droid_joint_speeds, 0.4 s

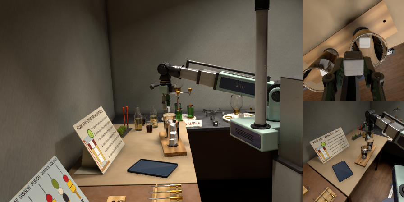R joints -50 102 77 87 0 -102 4, 444 466 218, 0 0 -100, 71 -70 0, 32. Torso joints 685. Base. Camera -1237 1023 614, 95 -26 -20, -28 -96 -6

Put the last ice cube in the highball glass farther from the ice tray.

[0.05, -0.21, -0.011, -0.011, 0.01, 0.21, -0.05, 0.78, 0.000, 0.000, 0.000, 0.000]
